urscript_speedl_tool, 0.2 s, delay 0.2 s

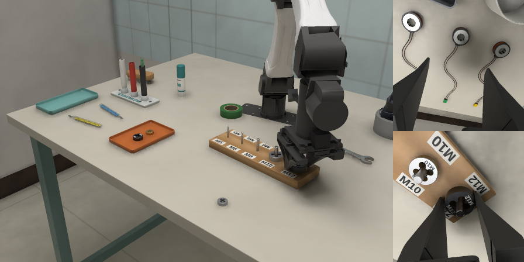R 199 459 760, 1 100 1, 98 -1 20, 42. L 516 376 463, 3 100 -1, 83 -3 -56, 75. Camera 491, -1 45 89, 100 2 0

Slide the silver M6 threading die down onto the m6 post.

speedl(in_tool([-0.032, -0.068, -0.093, 0.03, -0.11, -0.07]), a=5) # right
rq_move(95) # right
speedl(in_tool([0.000, 0.000, 0.000, 0.00, 0.00, 0.00]), a=5) # left
rq_move(0) # left
